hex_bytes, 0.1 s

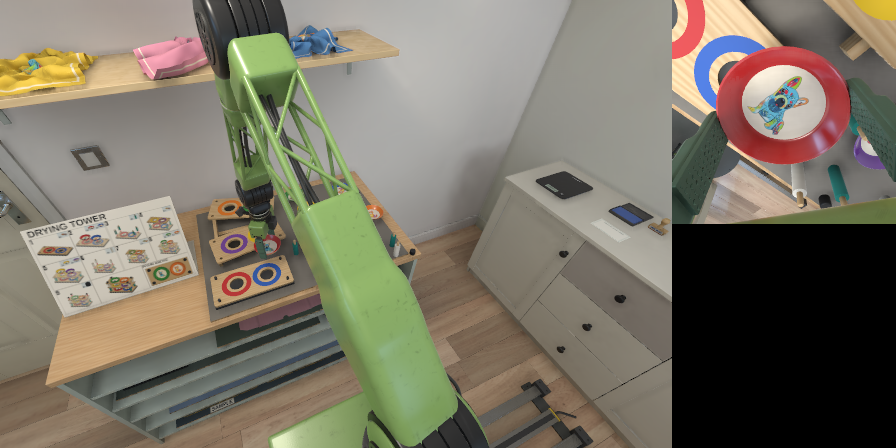R -239 794 719, 0 100 0, 13 -1 99, 91. Base. Camera 921, 0 69 72, 100 0 0

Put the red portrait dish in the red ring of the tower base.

8C372B81A7FD7FD7CA374800800800
